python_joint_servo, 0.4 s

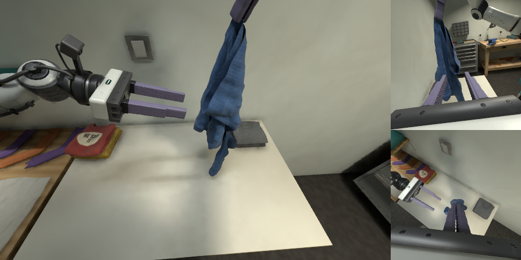R joints 120 24 -66 79 -76 103 -146, 482 -60 531, 33 32 -89, 53 -84 -11, 4. L joints 91 67 -88 117 -31 35 -62, 435 56 361, 15 -95 -28, -99 -15 -1, 54. Torso joints 396. Base. Head 3 46. Camera 151 4 566, 70 3 -72, 5 -100 0
right.servo_j([2.087, 0.422, -1.155, 1.372, -1.329, 1.797, -2.556])
right.gripper.move(0.004)
left.servo_j([1.586, 1.169, -1.542, 2.049, -0.540, 0.616, -1.082])
left.gripper.move(0.054)
torso.move(0.396)
base.move(0.000, 0.000, 0.000)
head.move(0.050, 0.798)

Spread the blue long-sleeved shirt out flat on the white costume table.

right.servo_j([2.087, 0.423, -1.154, 1.372, -1.329, 1.797, -2.556])
right.gripper.move(0.006)
left.servo_j([1.566, 1.053, -1.555, 2.022, -0.574, 0.544, -1.062])
